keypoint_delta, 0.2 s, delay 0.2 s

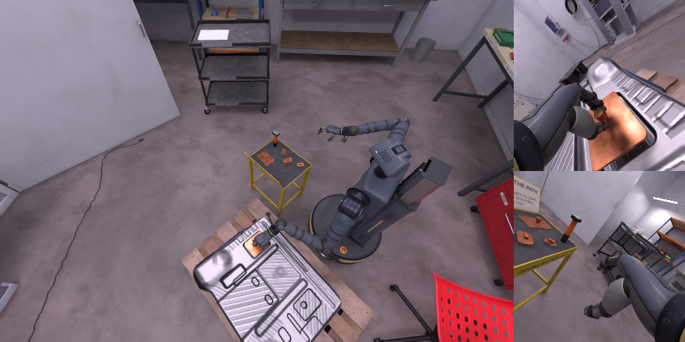R 498 1248 1136, -36 91 19, -78 -41 48, 78, tips 15 0 124, 23 93 126, 6 93 125, -10 40 66, -22 39 60. L -24 1413 373, -27 95 -15, 82 31 48, 15, tips 15 -29 124, 24 -59 125, 6 -58 126, -10 -42 56, -22 -41 51. Base. Camera 1902, -1 84 55, 100 2 0

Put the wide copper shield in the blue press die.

R501500500503502498496498503t500500500i500500500m500500500r500500500l500500500 L502513497483496499507504512t502479493i498511496m499509496r499500500l501501501
